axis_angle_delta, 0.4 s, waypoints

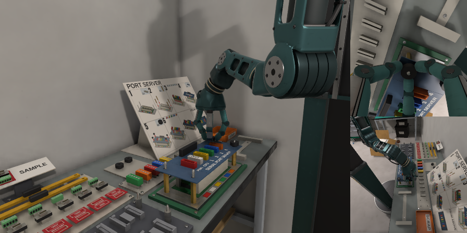R 55 -340 90, 0 1 -100, -42 91 1, 25, tips 0 -21 152, 18 10 151, -18 10 152. Base. Camera 415 270 320, -35 -91 -22, -93 37 -3

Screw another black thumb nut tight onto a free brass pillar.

position: -0.1 -0.2 0.0; rotation: 0.00 0.00 1.00 51.3; gripper: 2.5; thumb: 0.0 -0.1 0.1; index: 0.1 0.0 0.1; middle: 0.0 -0.1 0.0
base: 0.0 0.0 0.0
